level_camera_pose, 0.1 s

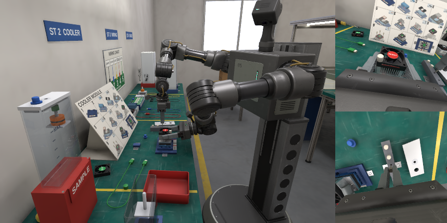R -34 441 1042, 0 100 1, 4 -1 100, 10. L -15 435 866, -98 21 4, 4 0 100, 65. Base. Camera 506, 0 35 94, 100 1 0
R491610511500600501504499600010 L496609466402521504504500600065 B500500500

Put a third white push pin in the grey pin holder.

R491614511499600501504499600000 L496609466402521504504500600055
